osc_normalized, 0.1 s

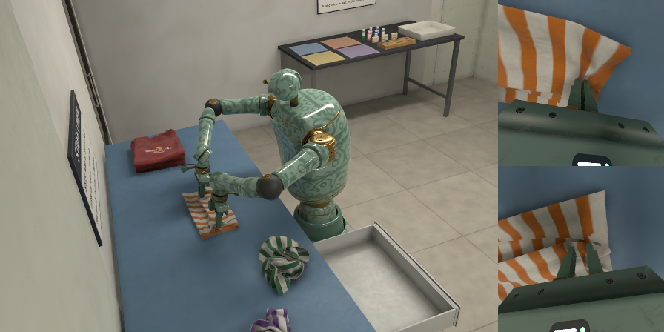R 556 -113 822, 19 -1 -98, 1 -100 1, 21. L 538 140 820, 17 1 -98, -3 100 1, 3. Base. Camera 782 1626 1986, -23 -83 -51, -94 32 -9

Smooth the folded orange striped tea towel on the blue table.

[0.001, -0.008, -0.002, 0.000, 0.000, 0.000, 0.56, 0.001, 0.009, -0.001, 0.000, 0.000, 0.000, 0.72, 0.000, 0.000, 0.000]
